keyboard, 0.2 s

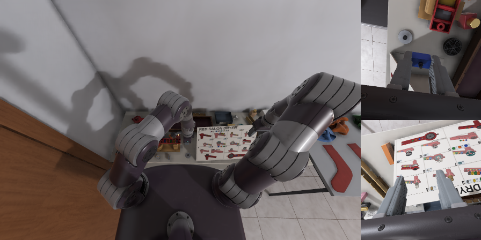R 426 637 328, -1 100 0, -100 -1 0, 50. L 35 792 356, -1 100 1, 0 -1 100, 30. Base. Head 0 56. Camera 1732, -1 83 56, 100 1 0

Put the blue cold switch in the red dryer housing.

R> a3 r1 w1 L> a3 w1 x5 B 7 44 -0.3
